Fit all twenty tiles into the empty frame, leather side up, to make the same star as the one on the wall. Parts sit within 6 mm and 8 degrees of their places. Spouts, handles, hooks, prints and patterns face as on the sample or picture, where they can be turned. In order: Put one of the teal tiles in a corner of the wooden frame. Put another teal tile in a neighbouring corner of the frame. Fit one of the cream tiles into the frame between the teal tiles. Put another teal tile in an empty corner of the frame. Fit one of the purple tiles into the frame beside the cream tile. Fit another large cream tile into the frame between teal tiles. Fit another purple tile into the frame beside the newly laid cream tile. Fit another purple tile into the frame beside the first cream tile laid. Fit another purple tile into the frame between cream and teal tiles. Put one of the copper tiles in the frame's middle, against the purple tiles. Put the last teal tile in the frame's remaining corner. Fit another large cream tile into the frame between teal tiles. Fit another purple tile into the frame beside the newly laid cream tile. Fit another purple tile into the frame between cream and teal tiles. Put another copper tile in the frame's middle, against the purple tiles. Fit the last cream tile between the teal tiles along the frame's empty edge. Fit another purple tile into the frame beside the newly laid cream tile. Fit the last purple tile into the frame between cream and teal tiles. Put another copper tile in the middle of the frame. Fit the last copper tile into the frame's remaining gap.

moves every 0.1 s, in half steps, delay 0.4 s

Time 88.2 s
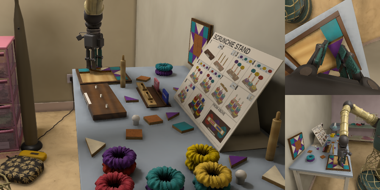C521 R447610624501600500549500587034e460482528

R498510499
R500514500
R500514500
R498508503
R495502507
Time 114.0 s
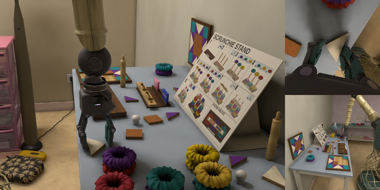C521 R471616453500600499406500467061e450440453

R500500500500500500496
Re500500493
Re499500487
Re499500487
R499498502e497500486
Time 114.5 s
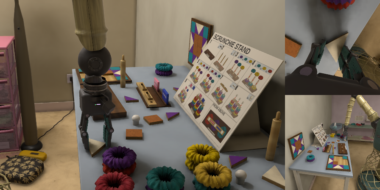C521 R471616453500600500406500467049e450440453

R499486502e487490486
R499472502e475478487
R494458513e463466497
R487452530e456460511
R474460562e462464544
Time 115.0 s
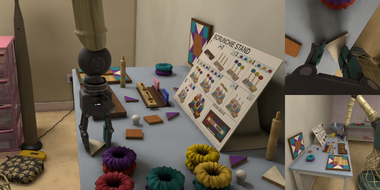C521 R471616453500600500406500467049e449440450

R462472593e474472577
R454484612500502500500e480480596
R452492615e479488597
R449496616e477494596
R451498617e476496591
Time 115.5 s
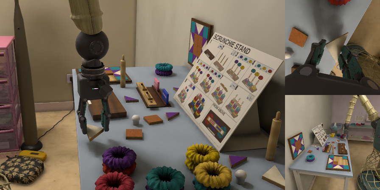C521 R468606461500600500406500467049e440431453

R451500620502502501500e475498589
R455500622
R461500624
R463500623
R468500624503502499500
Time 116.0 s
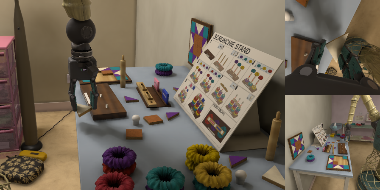C521 R455603492501600499405501468049e433428483

R471500626
R476500627503502502500e476514556
R480500627e482516551
R486500626e477518555
R489500629503502499500e475522558
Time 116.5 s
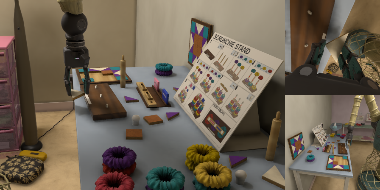C521 R445603526501600499405501470049e422429509

R492500631e477526557
R493500629502502501500e486528551
R496500629e510532538
R499502628e524538531
R499506624e525542534
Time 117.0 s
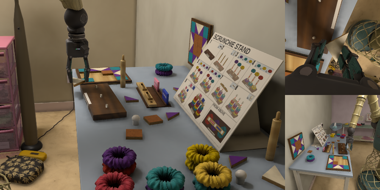C521 R440603565501600499404501471049e411435530

R496508614e529546532
R497514593503502499500e523542530
R499520568e519540528
R501524537e518530520
R502522511e511520512
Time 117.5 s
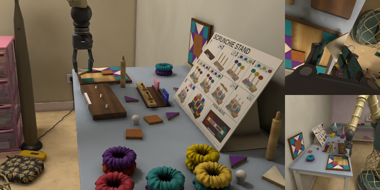C521 R439604596500600499404500472049e414443539

R500514500e504510505
Re501504503
hold
hold
hold
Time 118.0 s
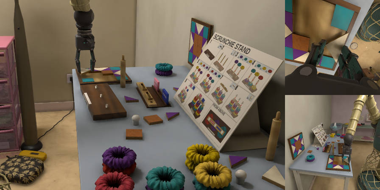C521 R438610611500600500404500473049e419453546

hold
hold
R501500498
hold
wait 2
R500504500
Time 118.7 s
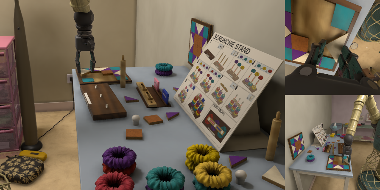C521 R438610611501600500404501473049e419453546

R498510499
R498516499
R500516500
R499510502
R497504501
hold
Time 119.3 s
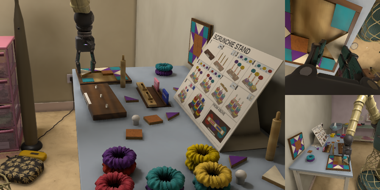C521 R438612611501600500404501473049e419454547

hold
hold
R498500499500500500510
R498500499500500500509
hold
